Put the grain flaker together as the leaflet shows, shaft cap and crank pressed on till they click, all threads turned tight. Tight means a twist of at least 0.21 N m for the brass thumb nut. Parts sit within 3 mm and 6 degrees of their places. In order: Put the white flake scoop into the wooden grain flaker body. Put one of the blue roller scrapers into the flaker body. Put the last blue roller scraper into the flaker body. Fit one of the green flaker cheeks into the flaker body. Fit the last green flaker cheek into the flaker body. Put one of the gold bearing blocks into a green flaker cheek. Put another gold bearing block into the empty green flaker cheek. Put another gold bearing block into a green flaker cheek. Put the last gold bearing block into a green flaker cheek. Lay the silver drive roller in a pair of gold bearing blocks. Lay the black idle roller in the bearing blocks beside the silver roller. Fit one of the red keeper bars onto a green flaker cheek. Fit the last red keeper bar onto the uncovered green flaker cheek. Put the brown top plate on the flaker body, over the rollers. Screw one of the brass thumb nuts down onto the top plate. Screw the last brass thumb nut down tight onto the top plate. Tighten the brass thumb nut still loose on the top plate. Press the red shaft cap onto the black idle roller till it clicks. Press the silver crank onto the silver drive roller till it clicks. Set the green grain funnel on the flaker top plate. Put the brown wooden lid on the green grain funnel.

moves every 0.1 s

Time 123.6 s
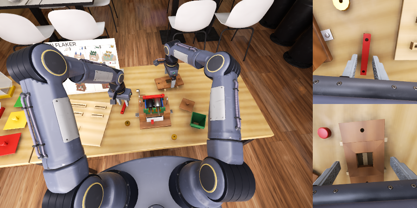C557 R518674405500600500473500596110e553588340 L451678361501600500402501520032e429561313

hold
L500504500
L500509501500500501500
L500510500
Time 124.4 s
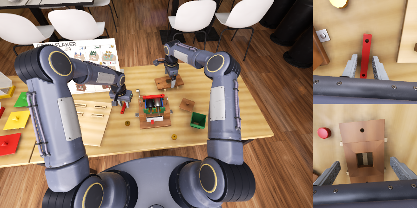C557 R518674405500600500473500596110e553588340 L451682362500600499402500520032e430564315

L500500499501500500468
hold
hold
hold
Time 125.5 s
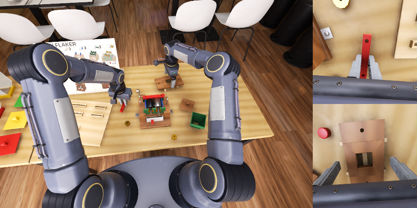C557 R518674405500600500473500596110e553588340 L451676362500600500402500520015e429560312

L501446498499501500500
L507446495499506500500
L514451493500511500500
L520462490500516500500
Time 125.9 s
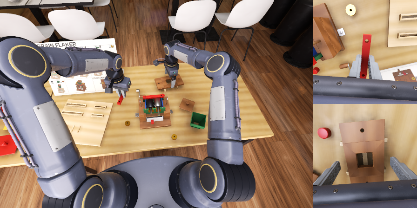C557 R518674405500600500473500596110e553588340 L454654361500600500404500528015e428550302

L522474489500518500500
L523484488500519500500
L523488488500520500500
L523491488500519500500
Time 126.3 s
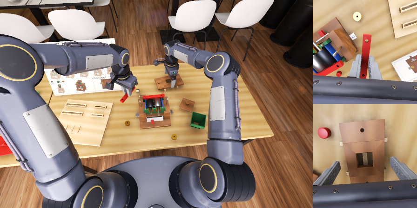C557 R518674405500600500473500596110e553588340 L463646356500600500415500553015e429546298

L524493489500519500500
L525493488500520500500
L524493488499519500500
L523493488500519500500
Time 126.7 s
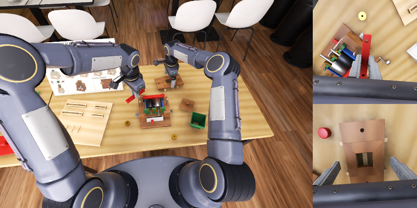C557 R518674405500600500473500596110e553588340 L472643352500600500431500572015e431545297

L523493488500519500500
L524493488500520500500
L524494488500520499500
L524495488500519499500
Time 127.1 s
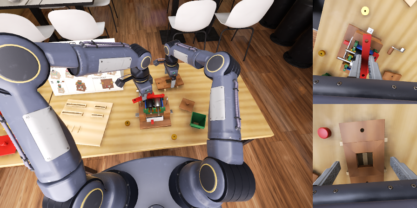C557 R518674405500600500473500596110e552588340 L483640347500600500458500591015e434545298

L523498488500519500500
L523507489500519500500
L521517489500518500500
R500499499 L514525492500511500500
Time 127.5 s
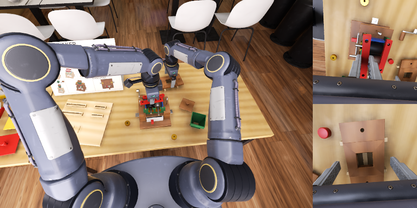C557 R517674405500600500473500596110e552588340 L493643343500600500484500599015e438547301

L507527495500506500500
L502517498
L500506499
hold
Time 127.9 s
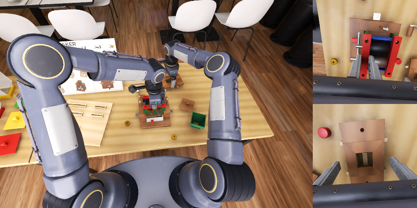C557 R518674405500600500473500596110e553588340 L495651342500600500489500599015e440550304

hold
L499502499501500499500
L500505499501499499500
L500506499
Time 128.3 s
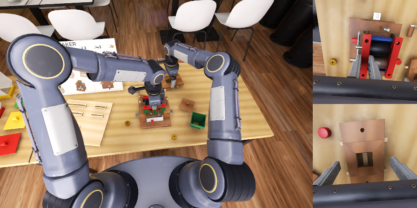C557 R518674405500600500473500596110e553588340 L495652342501600501488499599015e440550304

L500506499
L499506499
L499505499
hold
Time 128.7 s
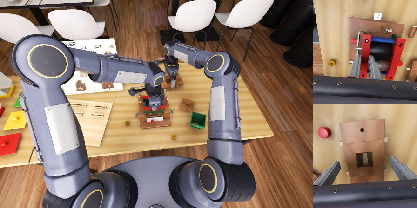C557 R518674405500600500473500596110e553588340 L495654342500600500488500599015e441551305

L500501499
hold
hold
R499507499499500499500
R499514500
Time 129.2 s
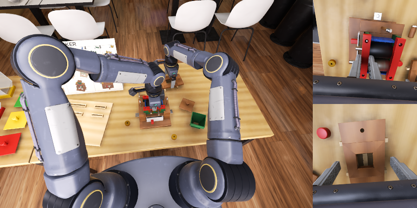C557 R517676405500600499473501596110e552589340 L495654342500600501488499599015e441551305

R499515500
R500511499
hold
R500501499
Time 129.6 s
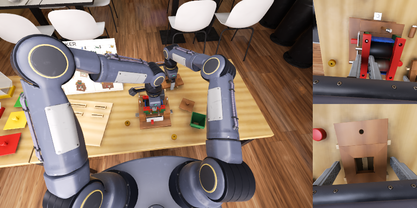C557 R517680405501600499473501596110e551592341 L495654342500600501488499599015e441551305

hold
R500499499500500500460
R500499499500500500460
R500499499500500500460
hold
R500499499500500500460
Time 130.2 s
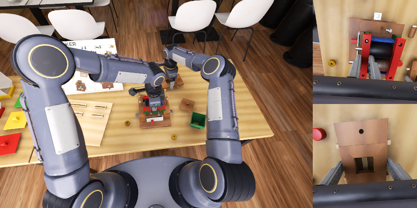C557 R517680405501600499473501596090e551592341 L495654342500600501488499599015e441551305

R500499499500500500460
R500499499500500500490
R500499499500500500490
R500499499500500500490
hold
hold
hold
hold
L500501499500500500511
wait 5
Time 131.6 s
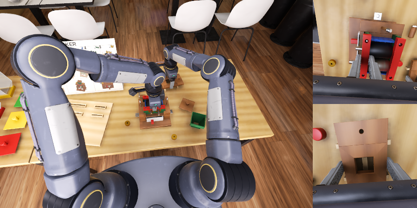C557 R517680405501600499472501596089e551592341 L495655342500600500488500599023e441551305

hold
hold
R499493499 L499498500
R499482499 L499494500
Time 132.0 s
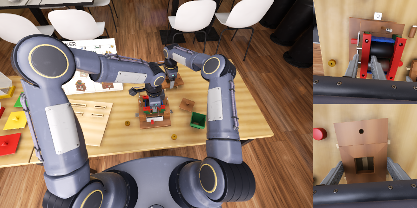C557 R517678405500600499473501596089e551592341 L495654342500600500488500599026e441551305

R498467496 L496487498
R497453491500501500500 L490478496
R492449481500502500500 L478475493e476489484
R486454469500502500500e509463483 L464478490
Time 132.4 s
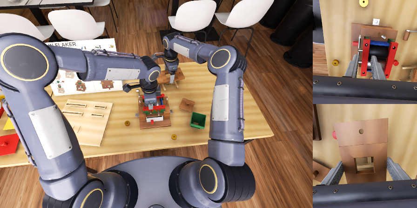C557 R515660400500600500474501597089e553580337 L488646340500600501488499599026e436547300

R482466458500503500500 L453483487
R481474452500504500500 L450484486500499500500
R479479449499504500500 L450484486
R479481450499504500500 L451485486
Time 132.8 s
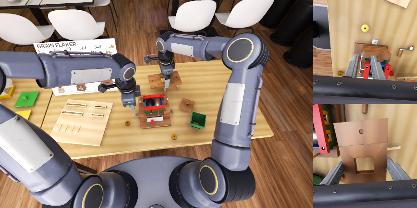C557 R507650381501600500479501598089e556564328 L468639335501600501487499599026e422541287

R478481448499504500500 L450484486
R478480448500504500500 L451484486
R480482450500504499500 L451484487500499500500
R480484451499504500500 L450484486
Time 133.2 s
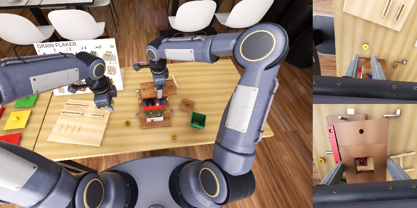C557 R499643362501600500485500599089e555553318 L449633330501600501487499599026e414537270

R484494461499503500500 L452485486
R490509475 L452485486499499501500
R496516488 L452485487
L452484487
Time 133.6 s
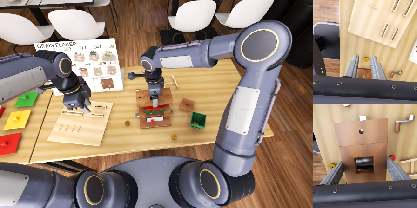C557 R494645350501600499487501599089e553550316 L429627325501600500485500599026e414535255

L452484487
R501499499 L452484487
L450484486500499501500
L450483486
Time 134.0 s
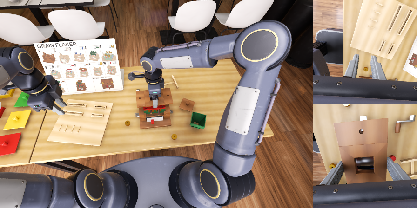C557 R494646350501600499487501599089e553550316 L405620319501600500485500599026e416534246

L451484486
L453485487
L458486488500499500500
R500499499 L468489490
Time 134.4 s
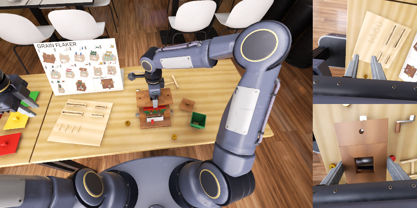C557 R494646350501600499487501599089e553550316 L388614314501600500484500599026e417533244

L480493493
L491497497
hold
hold
hold
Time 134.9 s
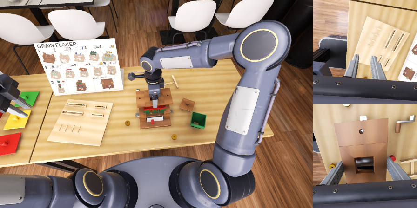C557 R494646350501600499487501599089e553550316 L382613313501600500484500599026e417533245

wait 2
R502499500 L502499499
hold
L502499499
hold
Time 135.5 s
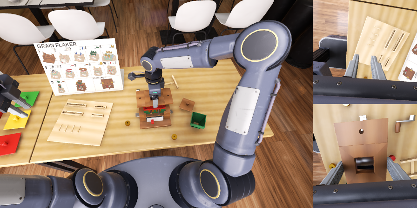C557 R495646351501600499487501599089e553550316 L383613313501600500484500599026e417533245

hold
R500502498500501500500
R499506498500501501500
R499508498
R501509499
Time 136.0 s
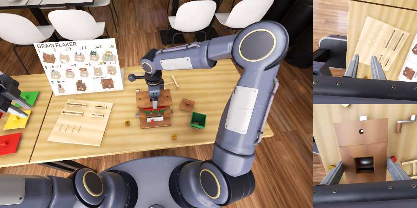C557 R494648350500600499488501599089e553551317 L383613313501600500484500599026e417533245

R501510499e500506506
R501511499e500506507
R500509499e499505505
R501506500
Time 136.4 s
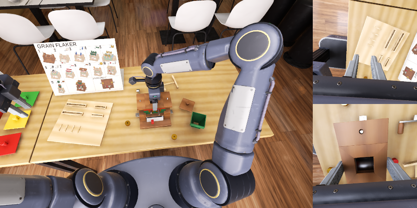C557 R494652350500600499488501599089e553553319 L383613313501600500484500599026e417533245

R501504499
hold
hold
R500501499500500501511
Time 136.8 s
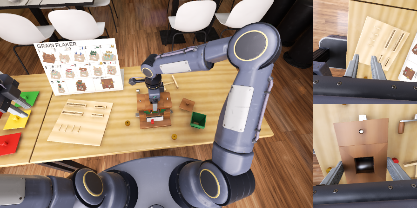C557 R494653350501600499488501599089e552553319 L383613313501600500484500599026e417533245

hold
hold
hold
R501496499
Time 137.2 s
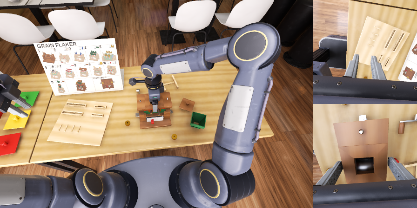C557 R494653350501600499488501599100e552553319 L383613313501600500484500599026e417533245

R501488499
R505483493500498500500
R512482483500494500500
R521487471500489500500
